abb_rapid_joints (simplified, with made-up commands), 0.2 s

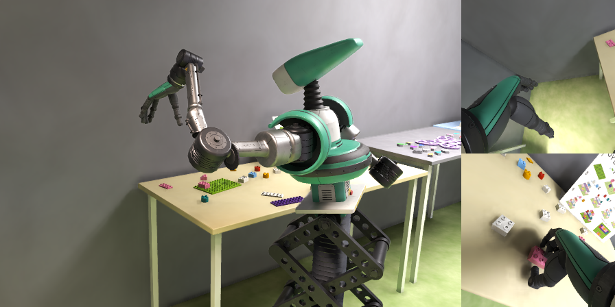R joints -44 -1 72 119 68 -61 -31, 82 -573 752, 0 0 -100, 85 -52 0, 29, tips 16 16 107, 16 78 108, 6 43 74, -10 41 66, -21 39 60. L joints 98 60 -45 110 76 -105 41, 488 263 1164, 0 0 -100, -100 0 0, 96, tips 15 12 123, 21 -106 124, 4 -106 125, -13 -107 122, -28 -104 102. Torso joints 204. Base. Camera -289 1503 1428, 39 -89 -25, -91 -40 2
T_ROB_R: MoveAbsJ [-43.5,-1.5,72.4,119.1,67.7,-60.9,-30.8], v10, fine, tool0;
T_ROB_R: g_MoveTo 29.4;
T_ROB_R: Set_thumb [15.7,16.1,107.5];
T_ROB_R: Set_index [16.1,77.6,107.7];
T_ROB_R: Set_middle [6.0,43.4,73.9];
T_ROB_R: Set_ring [-10.1,40.5,65.9];
T_ROB_R: Set_little [-21.0,38.7,59.9];
T_ROB_L: MoveAbsJ [97.6,60.2,-45.0,110.4,75.6,-105.1,40.7], v10, fine, tool0;
T_ROB_L: g_MoveTo 96.0;
T_ROB_L: Set_thumb [15.1,12.0,123.1];
T_ROB_L: Set_index [21.1,-105.7,124.2];
T_ROB_L: Set_middle [4.0,-106.2,125.3];
T_ROB_L: Set_ring [-12.5,-106.9,121.5];
T_ROB_L: Set_little [-28.1,-104.4,102.2];
Set_torso [204.4];
Set_base [0.0,0.0,0.0];

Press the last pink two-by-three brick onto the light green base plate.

T_ROB_R: MoveAbsJ [-43.4,-1.6,72.2,119.0,67.5,-60.7,-31.0], v10, fine, tool0;
T_ROB_R: g_MoveTo 23.9;
T_ROB_R: Set_thumb [16.7,20.5,106.5];
T_ROB_R: Set_index [16.9,73.1,107.6];
T_ROB_R: Set_middle [6.0,43.4,74.0];
T_ROB_R: Set_ring [-10.1,40.6,65.9];
T_ROB_R: Set_little [-20.8,38.6,59.9];
Set_base [0.0,-0.1,0.0];
